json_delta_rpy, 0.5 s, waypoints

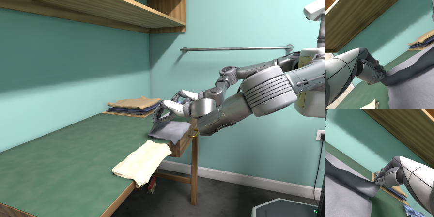R 712 71 887, 69 3 -73, 73 3 69, 0, tips 18 50 135, 27 58 137, 7 54 135, -12 51 131. L 711 296 886, 69 -2 -72, -72 2 -69, 0, tips 17 -43 133, 26 -54 136, 6 -48 134, -11 -51 131. Base. Camera 335 1139 1171, 37 -90 -25, -93 -38 -1

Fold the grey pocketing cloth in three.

{"right": {"position": {"x": -32.8, "y": 0.8, "z": -23.4}, "rotation": {"roll": 0.2, "pitch": -5.7, "yaw": 0.0}, "thumb": {"thumb_x": 5.8, "thumb_y": 43.7, "thumb_z": -26.7}, "index": {"index_x": -9.1, "index_y": -30.0, "index_z": -15.3}, "middle": {"middle_x": -1.9, "middle_y": -12.8, "middle_z": -7.3}}, "left": {"position": {"x": -33.0, "y": 0.0, "z": -22.7}, "rotation": {"roll": -0.3, "pitch": -5.5, "yaw": 0.0}, "thumb": {"thumb_x": 4.9, "thumb_y": -38.3, "thumb_z": -22.0}, "index": {"index_x": -9.4, "index_y": 26.4, "index_z": -14.1}, "middle": {"middle_x": -1.3, "middle_y": 10.2, "middle_z": -6.3}, "ring": {"ring_x": 0.1, "ring_y": 0.1, "ring_z": 0.3}}}
